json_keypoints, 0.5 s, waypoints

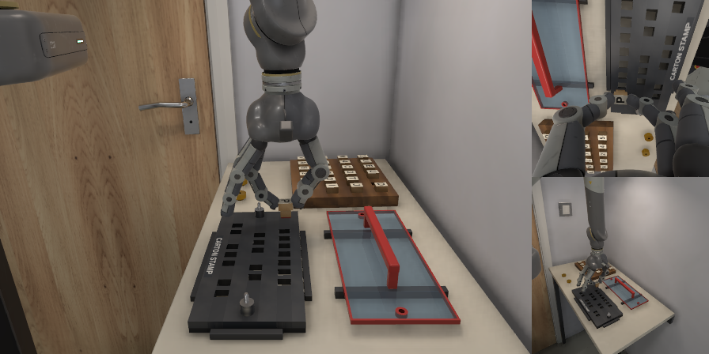R 466 6 83, 1 1 -100, -98 20 -1, 18, tips 0 -22 175, 30 94 177, 0 20 177, -30 95 176. Camera 347 -590 354, 13 92 -36, 99 -16 -4
{"arm": {"points": [464.7, 5.3, 202.7, 484.3, 2.3, 82.8, 447.0, 10.0, 82.6], "thumb": [0.0, -21.5, 175.1], "index": [30.3, 94.4, 176.6], "middle": [0.0, 19.8, 177.3], "ring": [-30.3, 94.9, 176.1]}}

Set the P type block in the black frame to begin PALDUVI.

{"arm": {"points": [459.4, 1.9, 184.1, 471.2, -0.1, 64.2, 448.2, 4.7, 64.1], "thumb": [0.0, -7.7, 169.8], "index": [30.3, 95.0, 176.2], "middle": [0.0, -1.7, 168.2], "ring": [-30.3, 94.5, 176.3]}}
